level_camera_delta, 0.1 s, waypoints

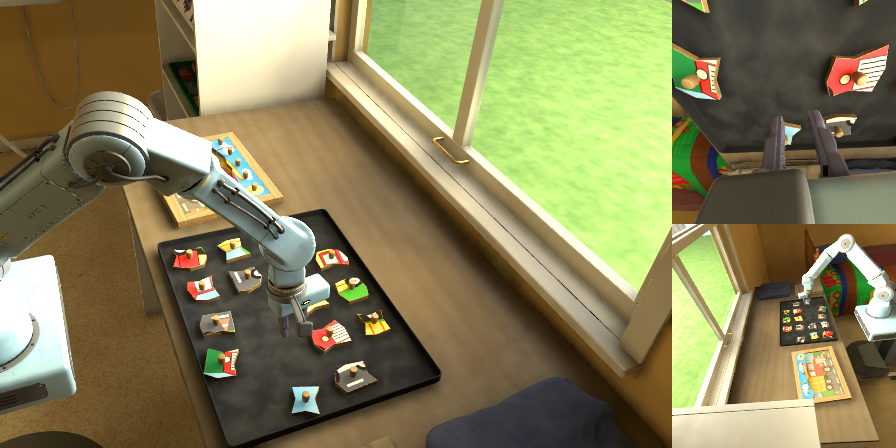R -27 842 778, 3 100 -4, 83 0 56, 25. Base. Camera 1689, 4 61 79, 100 -7 0

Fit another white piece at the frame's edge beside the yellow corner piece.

R529514412503514502500
